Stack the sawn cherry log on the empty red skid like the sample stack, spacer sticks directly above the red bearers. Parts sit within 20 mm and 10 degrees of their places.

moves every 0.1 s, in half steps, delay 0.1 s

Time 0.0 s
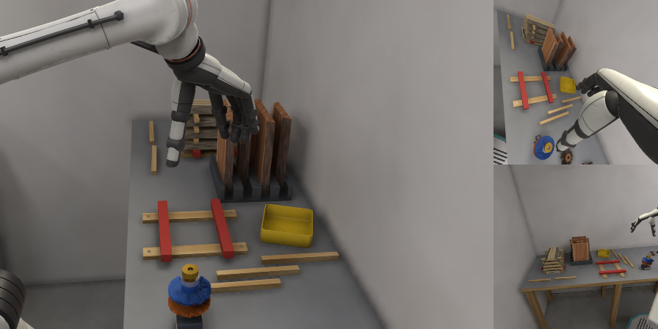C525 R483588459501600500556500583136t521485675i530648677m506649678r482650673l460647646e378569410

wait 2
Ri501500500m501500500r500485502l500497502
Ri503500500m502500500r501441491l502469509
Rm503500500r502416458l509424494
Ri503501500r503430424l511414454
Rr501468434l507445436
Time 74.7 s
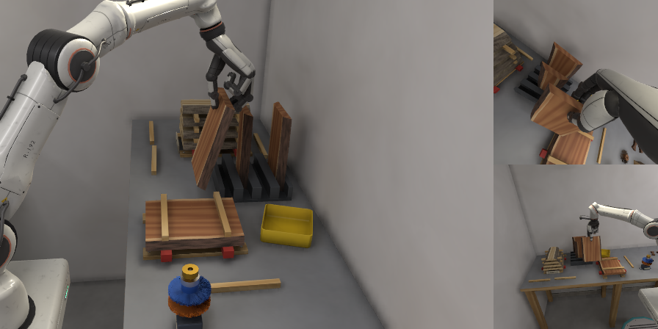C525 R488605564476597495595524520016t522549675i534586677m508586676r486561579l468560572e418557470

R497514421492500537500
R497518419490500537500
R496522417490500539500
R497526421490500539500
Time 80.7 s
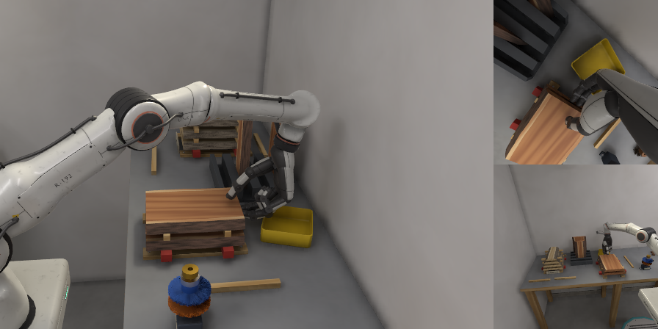C525 R505657526423562485560579512039t521536677i534597678m509597678r486557593l470556585e452582466

R503462497t501515496i499493498m500493497r500500498l500500498
R507436494500502498500t500503500i500497500m500497500r500500501l501500500
R510418488497508495500t501510498i500495499m500495499r500500499l500500499
R509418474492518490500t499494502i501502501m500501501r500500501l500500501
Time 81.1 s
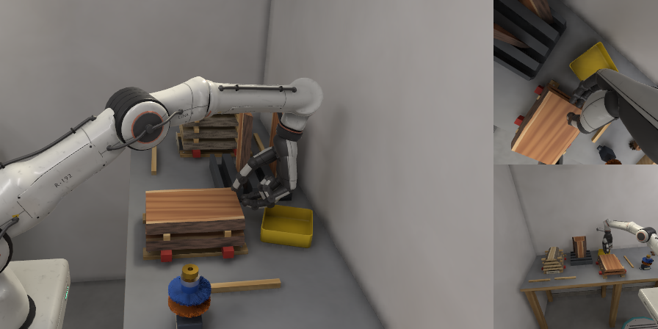C525 R506647525423562487562578510026t522545675i533592677m509592677r486557593l470556584e452581466

R506436460489524486500t500502500i500499500m500498500
R502462452488528484500t499494501i500501501m500502501
R499484451488530482500
R498494451488530482500
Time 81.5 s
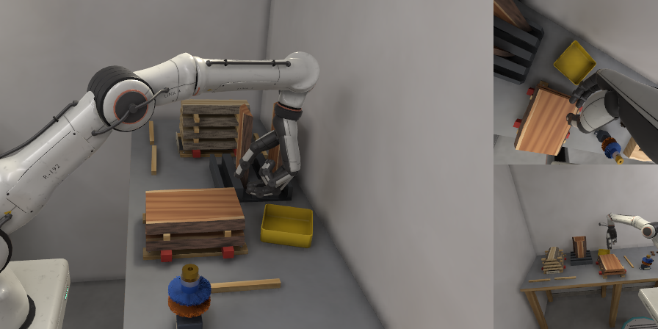C525 R508636518429570496570571492027t522543676i534591678m509591678r486557593l469556585e446570460

R498496451488530482500
R499496451486530481500
R499496451486532481500
R498494453486530481500
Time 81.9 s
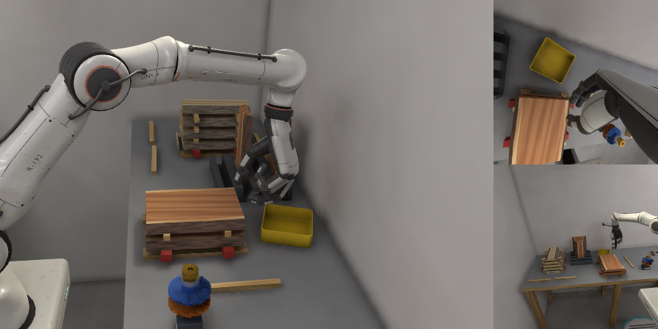C525 R508636508439579505574559469030t521541676i534592678m509592678r486557593l469556585e437558453

R496494454486530481500
R496496456486530483500
R496496454486530483500
R498496453486530483500
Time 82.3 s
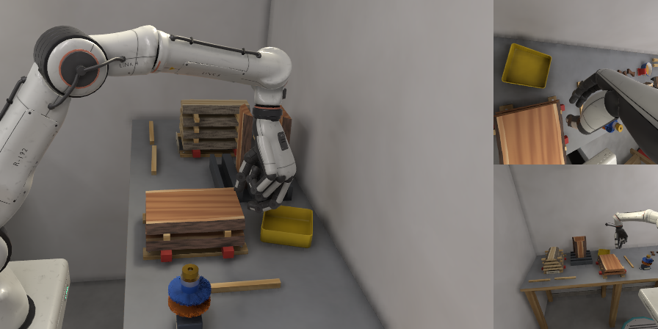C525 R509636498452587511571545446030t521541676i534592678m509592678r486557593l469556585e429552449

R496496456486530483500
R496498456486530483500
R496496456486530483500
R496496456486530483500
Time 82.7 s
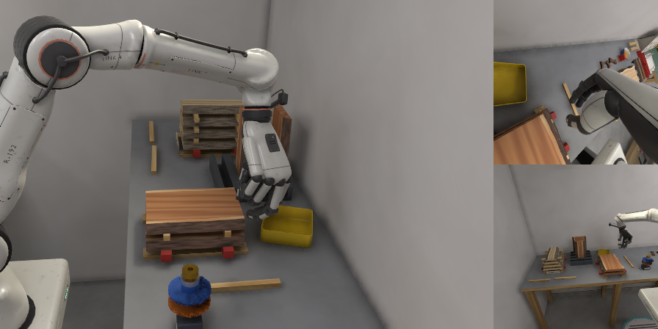C525 R509636489468594512561531427030t521541676i534592678m509592678r486557593l469556585e423547445

R496498456486530483500
R496498456486530483500
R497498458486530483500
R497502458486530483500
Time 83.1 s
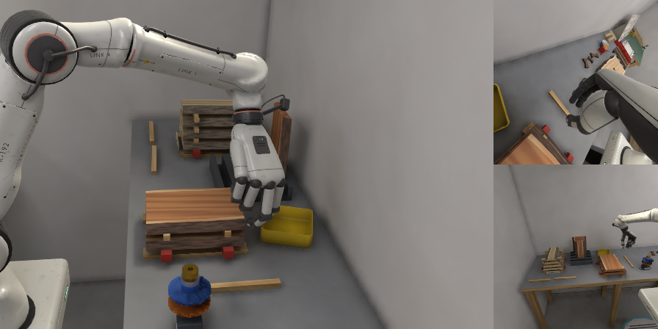C525 R510636479484598509545516412030t521541676i534592678m509592678r486557593l469556585e419545443

R497508460486528485500
R496532462488528484500
R497558468489524488500
R497576478492516493500
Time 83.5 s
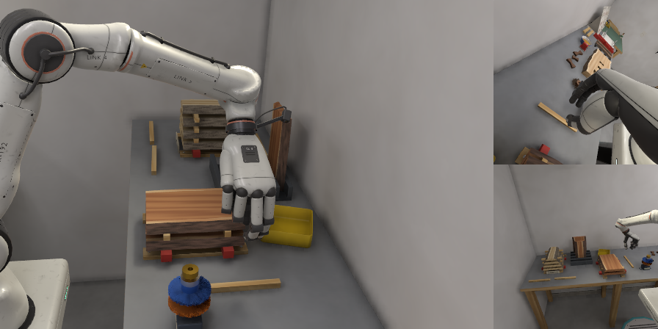C525 R510641471497600503526503404030t521541676i534592678m509592678r486557593l469556585e418545443

R497580488497508497500
R497582495
R497574497500500498500
R498556498
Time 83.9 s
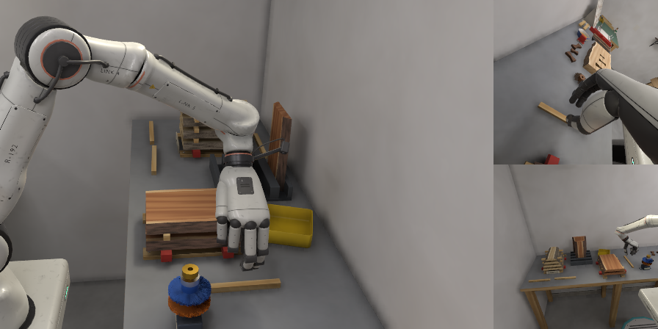C525 R510658469500600500521500402030t521541676i534592678m509592678r486557593l469556585e423548446

R498538498
R500518498
hold
R498496498500500500500
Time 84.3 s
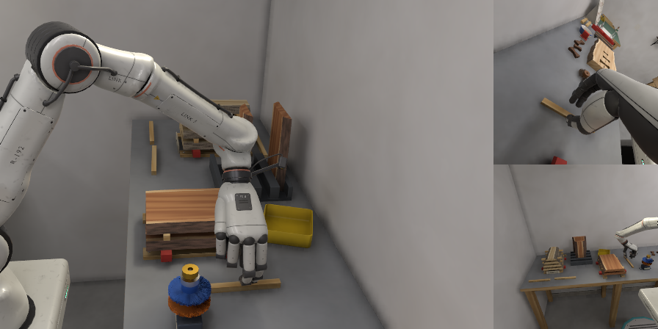C525 R511666469500600500521500402030t521541676i534592678m509592678r486557593l469556585e426550449

hold
R498500498
R500510498
R500522498
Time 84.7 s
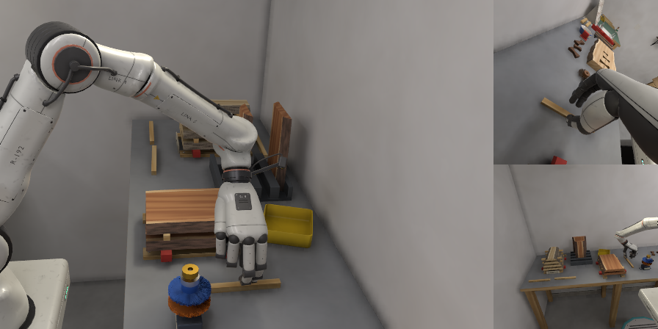C525 R510666469500600500521500402030t521541676i534592678m509592678r486557593l469556585e426550449

R500530500
R500532500
R500526498
R500520498
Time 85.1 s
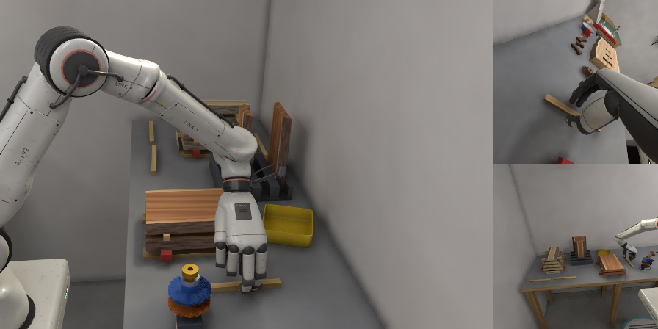C525 R511673469500600500521500402030t521541676i534592678m509592678r486557593l469556585e429552450

R500514498
R498512498500500500500
hold
R498504498
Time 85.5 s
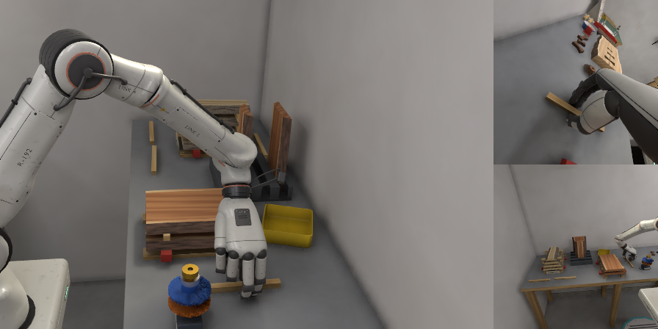C525 R511676469500600500521500402030t521541676i533592678m509592678r486557593l469556585e430553451

hold
Rt500500501
Rt500502501i500497500m500497500
Rt500505500i500495500m500495500
Rt500505500i500495500m500495500
Rt500506500i500495500m500495500
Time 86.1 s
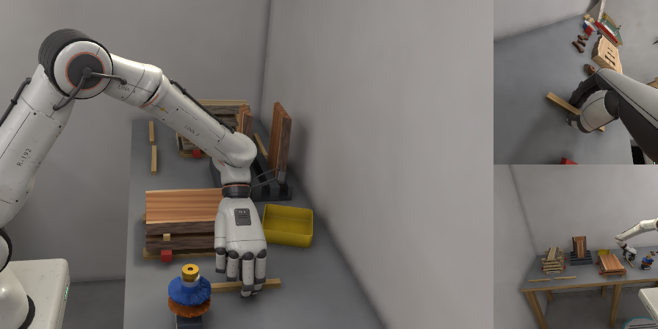C525 R511676470500600500521500402025t521543677i534588678m509589678r486557593l469556585e430553451

Ri500495500m500495500
Rt500507499i500495500m500495500
Rt500508499i500495500m500495500
Rt501508499i500494500m500495500
